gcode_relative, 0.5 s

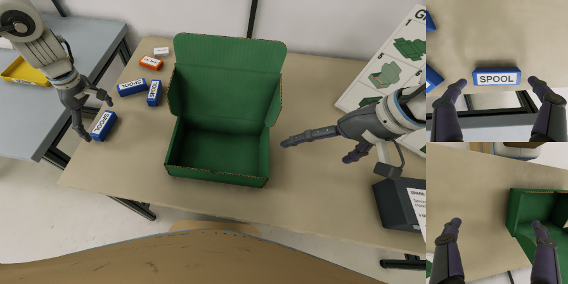R 297 -204 953, 10 25 -96, 6 97 25, 126, tips 0 -75 146, 0 74 147. L 419 364 850, 0 0 -100, -99 15 1, 113, tips 0 65 146, 0 -64 147. Base. Head 4 60. Camera 90 5 1327, 50 3 -87, 7 -100 0

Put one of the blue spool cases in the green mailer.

T2 G91 G1 X0.5 Y0.6 Z-21.2 A0.0 B-0.2 C0.5 S113.4
